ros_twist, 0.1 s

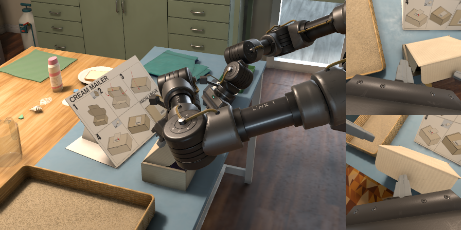R 541 -16 183, 47 43 -77, 68 -74 0, 0. L 598 143 199, 45 -15 -88, -35 -94 -2, 0. Base. Camera 101 1126 982, 36 -77 -53, -91 -41 -1

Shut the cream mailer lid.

right_twist: {linear: {x: 0.000, y: 0.000, z: 0.000}, angular: {x: 0.00, y: 0.00, z: 0.00}}
right_gripper: {position: 0.000}
left_twist: {linear: {x: 0.132, y: -0.158, z: -0.025}, angular: {x: 0.18, y: 0.47, z: -0.49}}
left_gripper: {position: 0.000}
cmd_vel: {linear: {x: 0.000, y: 0.000}, angular: {z: 0.00}}
